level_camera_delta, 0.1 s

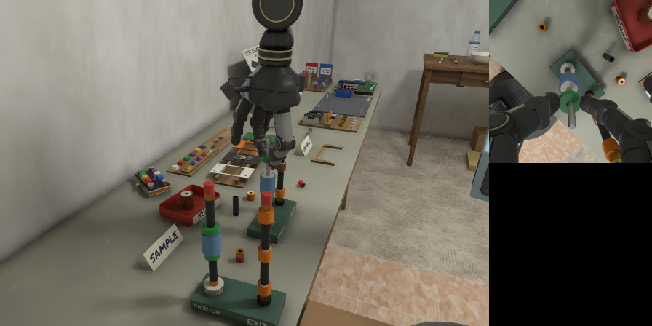R 47 301 670, -3 100 3, -42 -4 91, 21, tips 0 -24 176, 30 94 176, 0 20 178, -30 96 176. Camera 499, 0 43 90, 100 0 0

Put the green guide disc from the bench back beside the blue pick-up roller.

R500526500500500500485t500509497i500500500m500486495r500500500
